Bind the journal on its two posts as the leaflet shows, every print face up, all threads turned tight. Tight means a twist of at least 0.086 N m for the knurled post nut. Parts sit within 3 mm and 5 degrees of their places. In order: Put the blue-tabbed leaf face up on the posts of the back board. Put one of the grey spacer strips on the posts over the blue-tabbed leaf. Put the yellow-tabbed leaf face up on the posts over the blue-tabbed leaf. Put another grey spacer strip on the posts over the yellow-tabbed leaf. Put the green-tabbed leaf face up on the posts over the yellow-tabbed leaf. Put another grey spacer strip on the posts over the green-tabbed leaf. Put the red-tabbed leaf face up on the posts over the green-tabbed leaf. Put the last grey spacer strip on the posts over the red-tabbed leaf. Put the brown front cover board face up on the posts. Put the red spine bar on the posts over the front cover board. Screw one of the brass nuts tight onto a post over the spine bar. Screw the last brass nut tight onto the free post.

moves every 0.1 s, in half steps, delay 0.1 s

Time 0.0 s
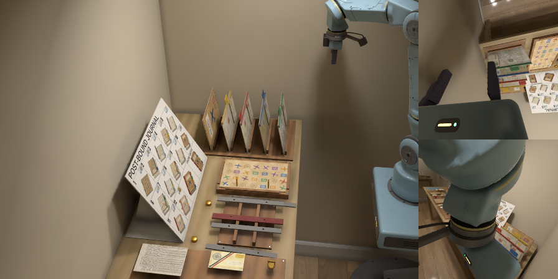C537 R603729664501600500483500401072e650665599

hold
R500494500
R500482500e500482500
R500466500e500464500
R500452500e500456500
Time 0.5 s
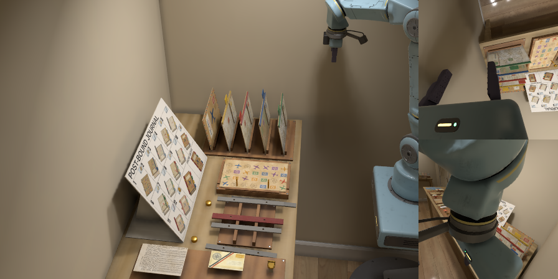C537 R603726664501600500483500401072e650663599

R500450500e501458499
R500452500e501458499
R500458500e500458500
R500464500e500458500
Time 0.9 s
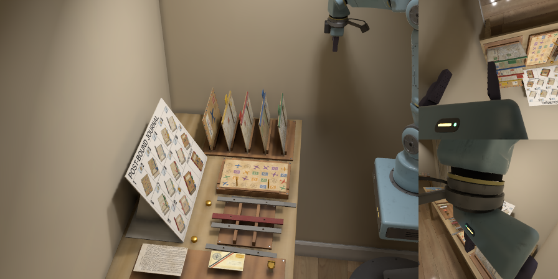C537 R603715664501600500483500401072e650654599

R500476500e499462501
hold
hold
hold
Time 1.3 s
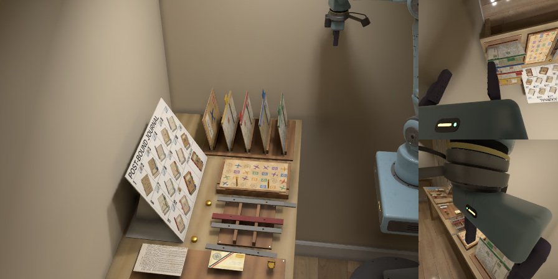C537 R603712664501600500484500401072e650646599

hold
hold
B500502500
B500511500
B500525500
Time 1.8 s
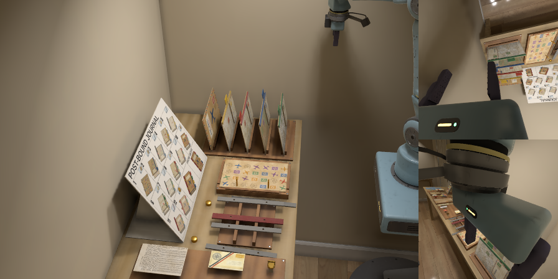C537 R603711664501600500483500401072e650647599

B500539500
B500549501
B500553501
B500551501
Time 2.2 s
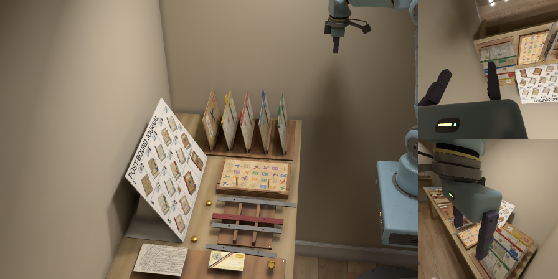C537 R601711649501600500484500401072e647647584

B500543500
B500531500
B500516500
hold
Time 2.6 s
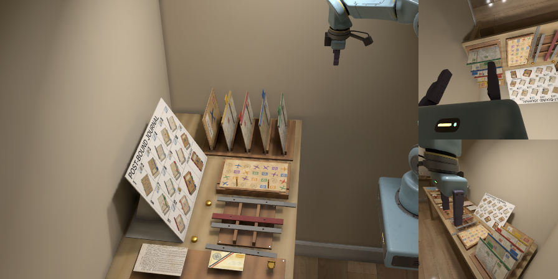C537 R597711629501600501484501401072e644647565

hold
hold
hold
hold
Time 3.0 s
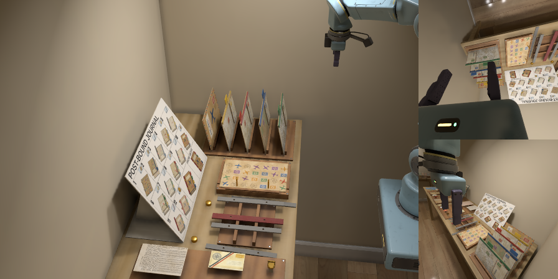C537 R597711629501600500484500401072e644647564

R499502501500502500460
R487510501501508499460
R470520504501518499460
R446536508501536496465
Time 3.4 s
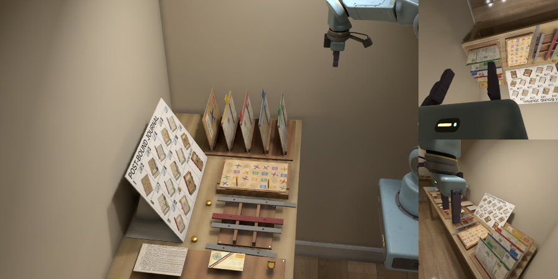C537 R596712629501600501481501402061e643647564

R426552514503552494500
R415562517504558493500
R411564515504562493500
R409564514506562494500
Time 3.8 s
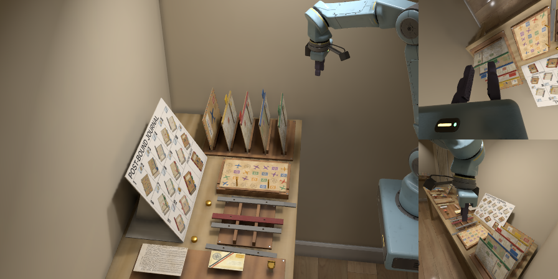C537 R581723631506600502449504414026e633651574

R411564515506562494500
R414562515504560493500
R416560515503558494500
R422556512504556496500
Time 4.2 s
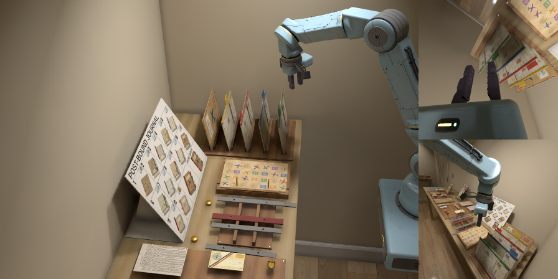C537 R559738635512599501413512452026e610665585

R426552511504552496500
R426552511504552496500
R428552512504550496500
R438546511503544494500
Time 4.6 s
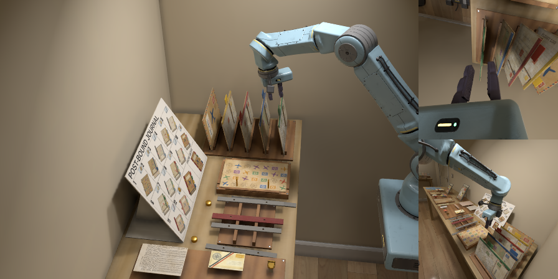C537 R545748638516599499402515485026e597675589

R446538508501538496500
R460528505503526497500
R477518503503516500500
R490506501
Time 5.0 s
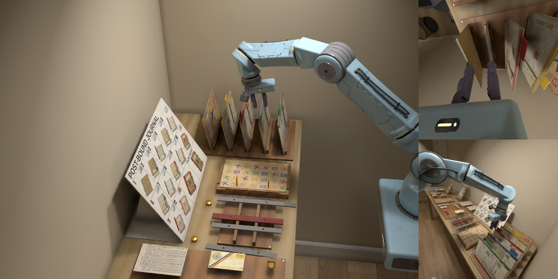C537 R533757640519598497403519514026e586689592

hold
R500500500
hold
hold
hold
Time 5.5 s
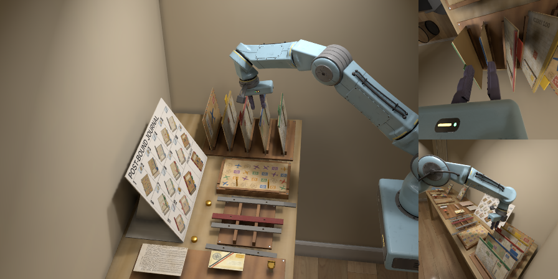C537 R531758640518598497403518517026e585691592

R500500503
hold
hold
hold
R504514501
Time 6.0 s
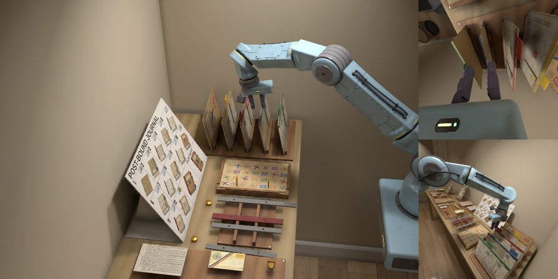C537 R531758640518598497403518517026e585691593

R508530503499500499500
R513548504
R514556506e503510514
R517556506e503508514
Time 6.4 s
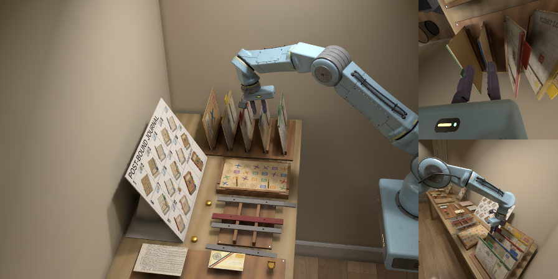C537 R533766641519598496403519516026e584692594

R518550504501500499500e501506510
R514536500
R510520499
R506508500
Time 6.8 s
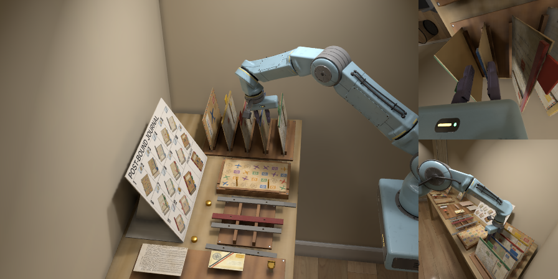C537 R537775641519598497403520516026e585693596

hold
hold
R500500500500500500474
hold
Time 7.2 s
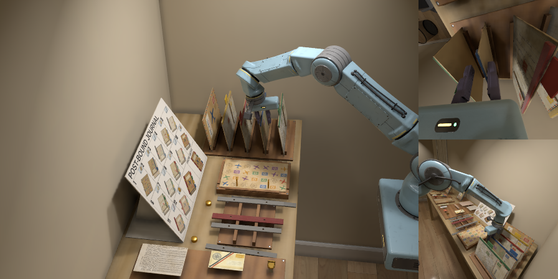C537 R537776641519598497403519516026e585693596

hold
hold
hold
hold
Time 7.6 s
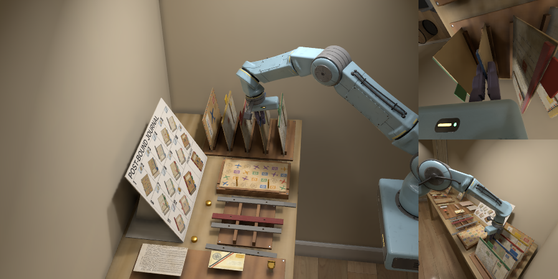C537 R537776641519598497403519516005e585693596

hold
hold
R497484500
R493468501
R489452497
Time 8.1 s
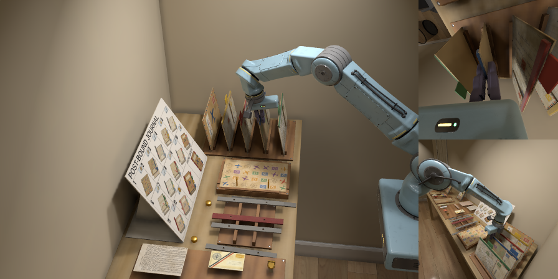C537 R537773642519598497403519516005e585693596

R486446486
R482452453
R481466421
R478480395
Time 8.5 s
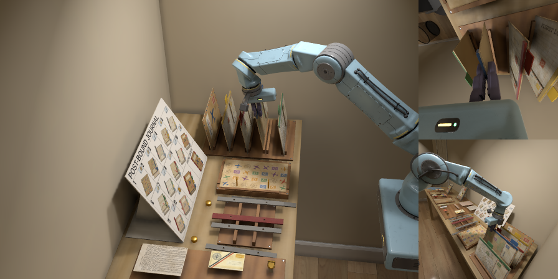C537 R533763632519598497403519516005e586687589

R478486384
R479488380
R478488378
R478488381
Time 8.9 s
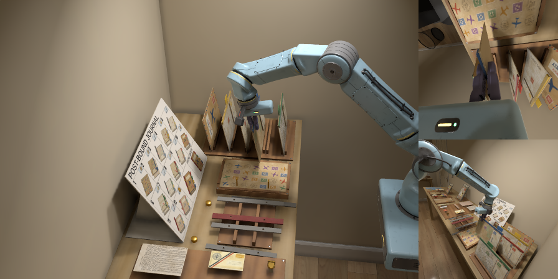C537 R528760609519598497403519517005e585680578

R476490385499504499500
R476490414500520500500
R471492445501540501500e492502477
R468494479503558503500
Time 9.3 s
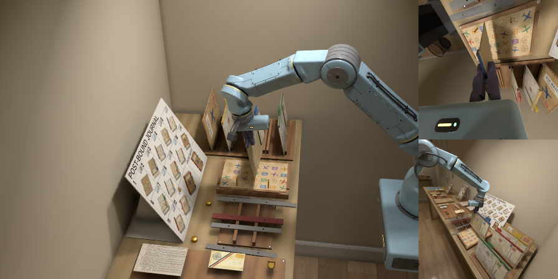C537 R523758588518598496406519527005e584676565

R466498503503570503500
R467500524501574504500
R469502537503576506500
R472504545504574504500
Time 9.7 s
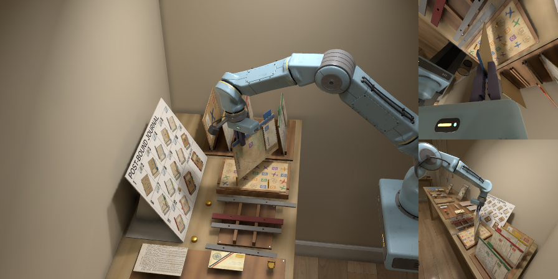C537 R516758589511599489432516572005e581680565

R473510544503568503500
R480522534501552501500
R487536524501534501500
R494544511501516501500
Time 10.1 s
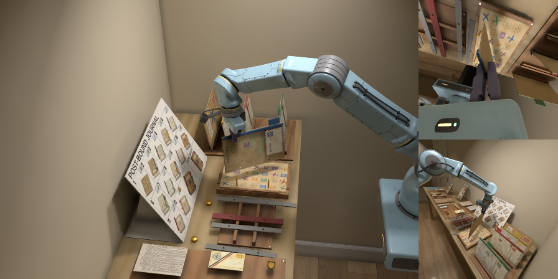C537 R511761598504599487470513595005e577685567

R500546503
R500536500
R500520500
hold
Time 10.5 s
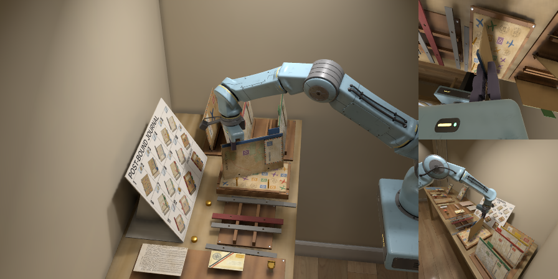C537 R510770598503599488474513596005e574689568

hold
R500500500
hold
R500500500501500499512
hold
R501500499500500500500
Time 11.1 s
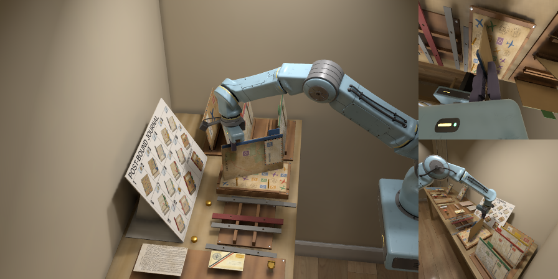C537 R510770599503599488474512596008e574689568

hold
hold
R501500501493500501500
R508500503483502503500
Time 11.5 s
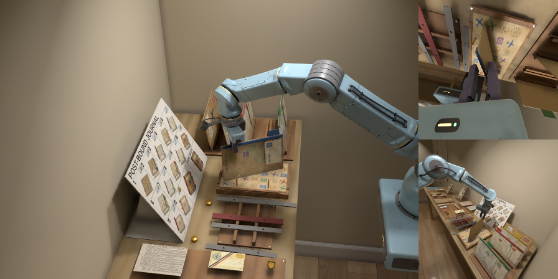C537 R510770598503599488474512596018e574689568

R525500509480502506500
R544498513483502508500
R562496517489504511500
R575498522493504516500
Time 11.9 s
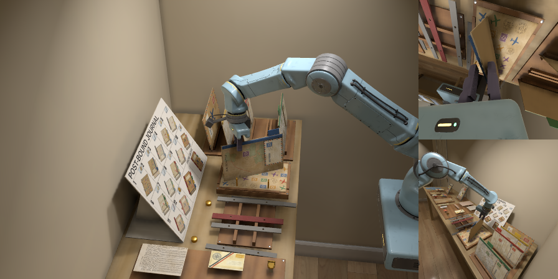C537 R517770600498597475475524594018e581683574

R578498522494506520500
R578498522494506523500e572446533
R576498523494506525500
R572496522493508527500
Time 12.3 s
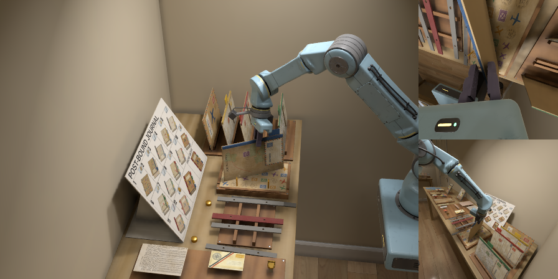C537 R532770604484594471475524594018e592674579

R559498517490510532500
R544498513487510541500
R528496509487512547500
R517494506486514551500
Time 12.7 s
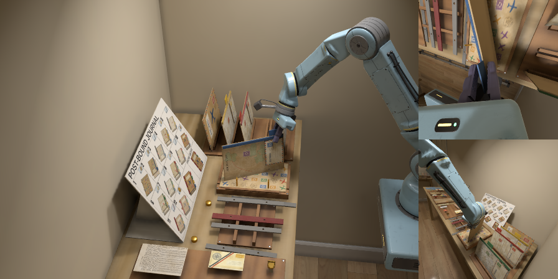C537 R546770608454582466475525594018e612667592

R510496504490512552500
R507496504493510552500
R506494503494510551500
R504494504498510549500
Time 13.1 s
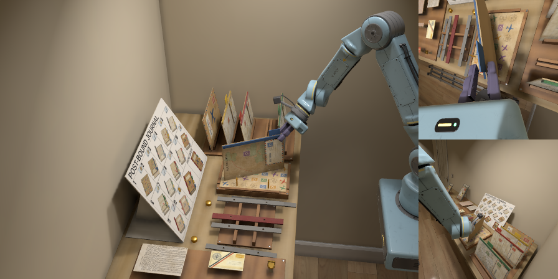C537 R548769608427559466474522594018e622670603

R503494503500508548500
R503496503501506538500
R503496503501506527500
hold
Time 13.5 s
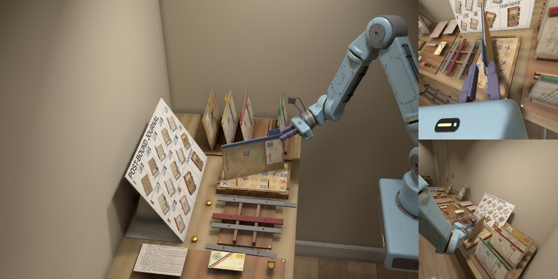C537 R549768609410531471474514596018e629678616

R499500499500500503482
hold
hold
hold
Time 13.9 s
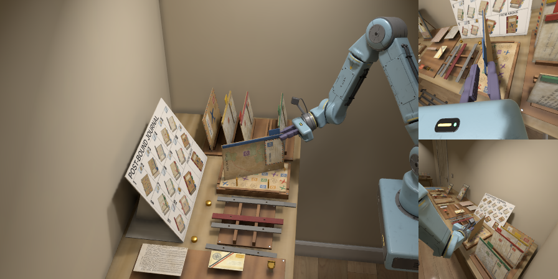C537 R549767609407526472475513596006e630680618

hold
hold
hold
hold
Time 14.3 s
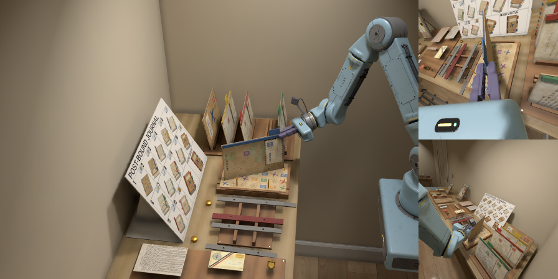C537 R549767609408526472475513596005e630680618

R500486503494502500500
R501474507486504500500
R501472510472506500500
R501480513456510498500
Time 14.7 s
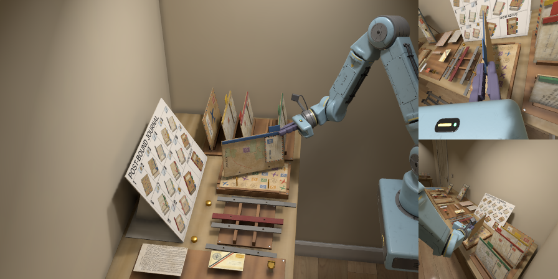C537 R549763610407523472478524594005e631678616

R501496516445514498500
R504510516442516498500e510534533
R506520514439516498500e510542538
R506526509439516498500e505544537
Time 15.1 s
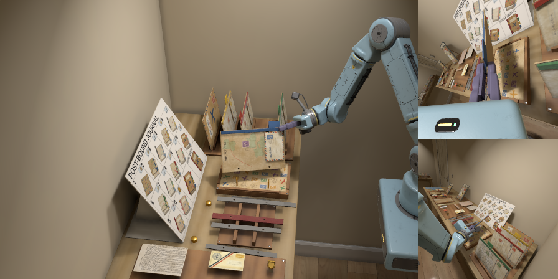C537 R550764614404513475488563577005e633684622

R504536499439516498500e501552538
R506546492439516498500e498562541
R510554487441516497500e497568542
R510556484441516497500e497572540
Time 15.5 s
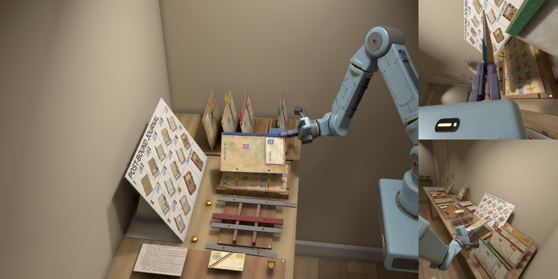C537 R551774612402505483497591541005e633697631

R509556483442516498500e497576537
R507554484449514497500e497572531
R506540492467508498500e498552521
R503522497
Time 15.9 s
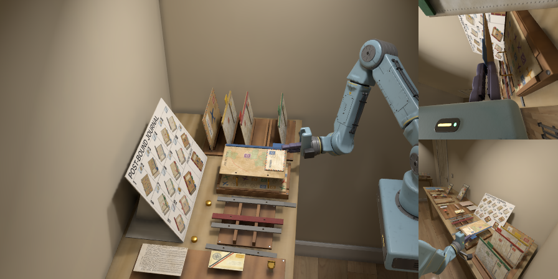C537 R553784609400502491501600508005e633709637

R501510499497500500500
hold
hold
hold
R499504501
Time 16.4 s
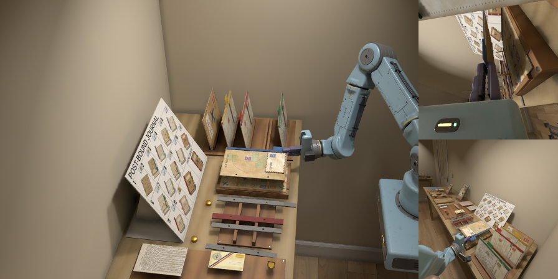C537 R553786609400502491501600505005e633713638

R500508503501498501500
R500512503
R500514503
R500514500
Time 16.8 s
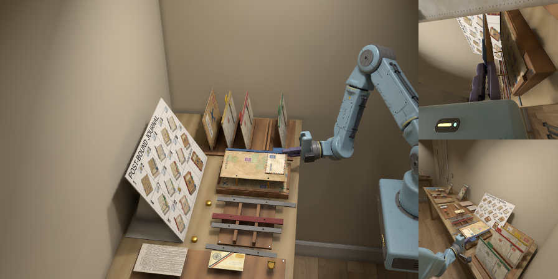C537 R553788610400501490501600505005e633715639

R500512500
R500508500
R500504500
hold
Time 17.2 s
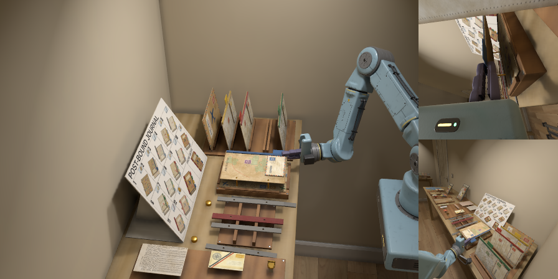C537 R553790610400501490501600505005e632717639

hold
R500506500503500500500
R500510500507500499500
R499516499511500497500
R499518499513500499500
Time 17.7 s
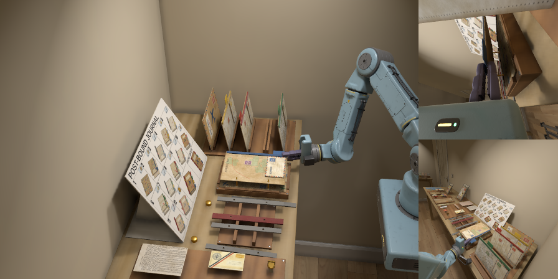C537 R553792610400502490501600508005e632718640

R500516500510500499500
R500510500504500499510
R500504500503500500508
R500500500
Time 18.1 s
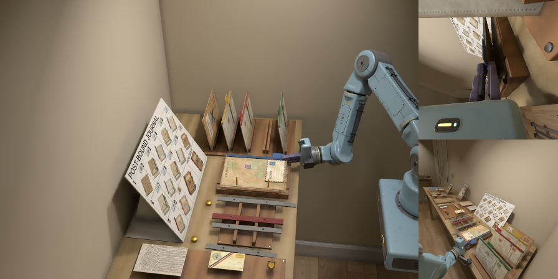C537 R553795610401504490502599515007e631720640

hold
hold
hold
R510500504
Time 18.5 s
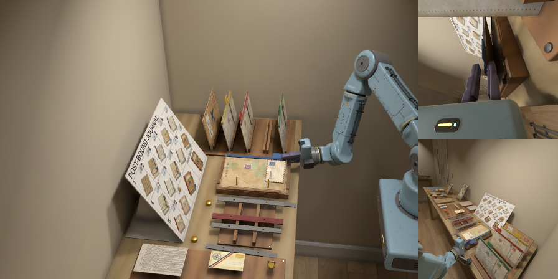C537 R553795610401504491502599516014e631721640

R523500509
R534500514
R537498517
R531488514e535484504
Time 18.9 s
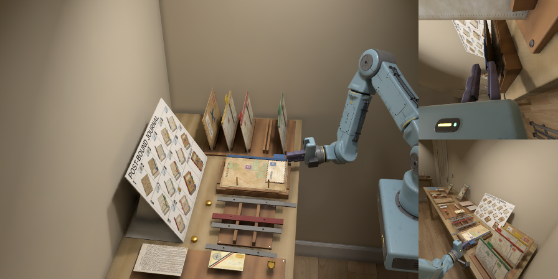C537 R558795612401504491502599516014e634720641

R518474501503494500513e524470496
R496456470517472503500
R475444440532448507500
R466444421544432510500
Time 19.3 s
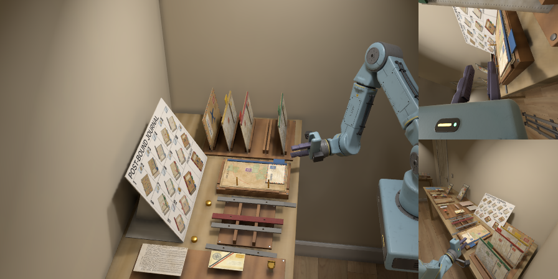C537 R560788609403504477498597524027e638713639

R468452414551424512500
R474466414552420516500
R481482418552420519500
R486492426554420523500
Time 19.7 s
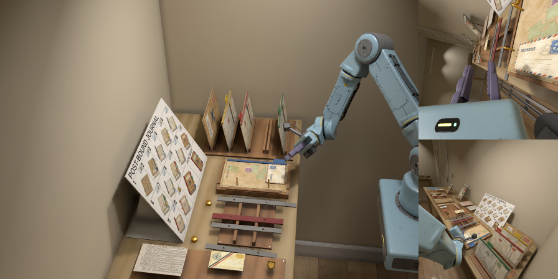C537 R554779590430513430466580549027e626699630

R489500435552422527500
R490506442549422530500
R490512450548422531500
R490516459548422534500e441486452
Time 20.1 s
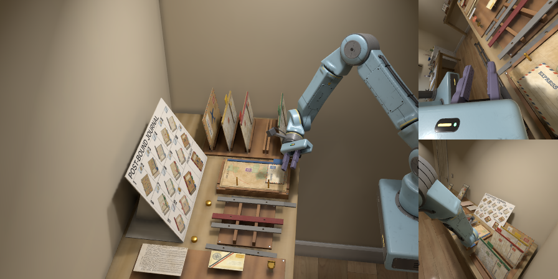C537 R552779577474536410424549542027e612694620

R487520465547422536500e444488449
R482522470545422537500
R476522476544422538500
R470522481542422540500
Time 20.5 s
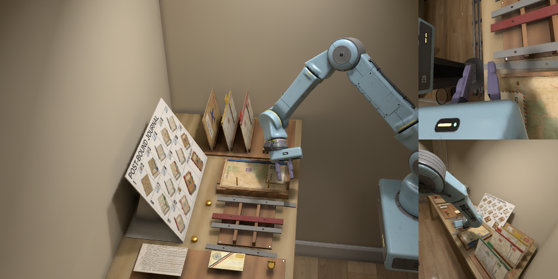C537 R548784570511564424401516499027e599691609

R463522486541420541500
R456520484538420541500
R451516484535422541500
R442512481537422543500e469486435
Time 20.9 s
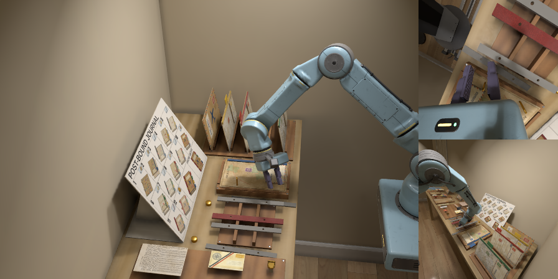C537 R539788566524588458418495443027e588688594

R436508478535420544500
R434504473532420541500
R436504473531430537500
R456512481521454527500
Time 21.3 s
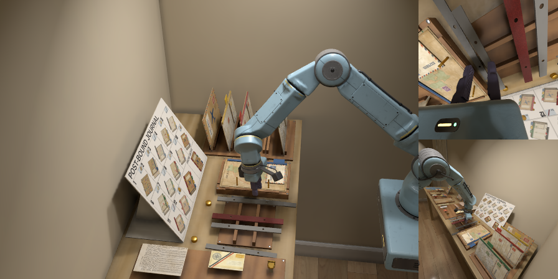C537 R525789561508599493468496406027e582686580

R482522493508480511500
R497518500503494503500
R500508500
hold
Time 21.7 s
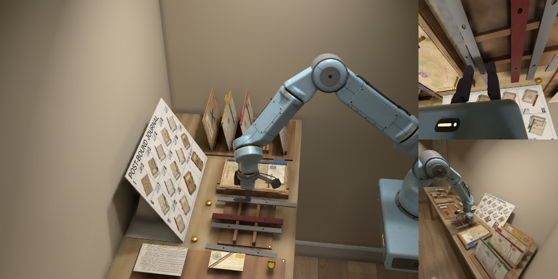C537 R521792559500600501484501401027e579686574

hold
hold
hold
R503508506
R506518511497500500500
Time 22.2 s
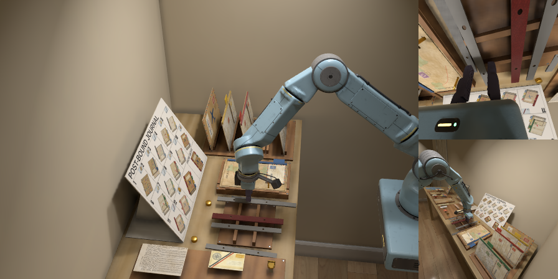C537 R521793560500600501483501401027e579686573

R506528514
R504532513
R501528507
R500520503
